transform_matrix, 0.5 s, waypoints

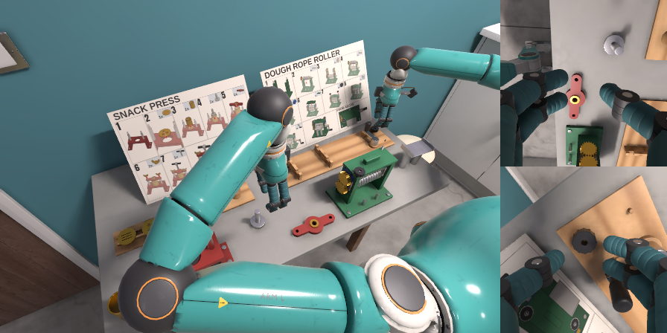R 584 -276 66, 1 0 -100, -86 50 -1, 34, tips 0 -26 146, 12 25 147, -12 25 147. L 365 284 221, -1 0 -100, 100 0 -1, 28, tips 0 23 145, 12 -22 147, -12 -22 147. Base. Camera 54 446 726, 61 -24 -75, -41 -91 -5
right matrix: -0.503 -0.864 0.011 0.584 -0.864 0.503 0.001 -0.276 -0.007 -0.009 -1.000 0.066; gripper: 0.034; thumb: 0.000 -0.026 0.146; index: 0.012 0.025 0.147; middle: -0.012 0.025 0.147
left matrix: -0.001 1.000 -0.014 0.365 1.000 0.001 0.002 0.284 0.002 -0.013 -1.000 0.221; gripper: 0.028; thumb: 0.000 0.023 0.145; index: 0.012 -0.022 0.147; middle: -0.012 -0.022 0.147
base: 0.000 0.000 0.000

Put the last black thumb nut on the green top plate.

right matrix: -0.503 -0.864 0.012 0.584 -0.864 0.503 0.002 -0.276 -0.007 -0.009 -1.000 0.029; index: 0.012 0.026 0.147; middle: -0.012 0.025 0.146
left matrix: -0.001 1.000 -0.014 0.365 1.000 0.001 0.002 0.283 0.002 -0.014 -1.000 0.221; thumb: 0.000 0.024 0.145
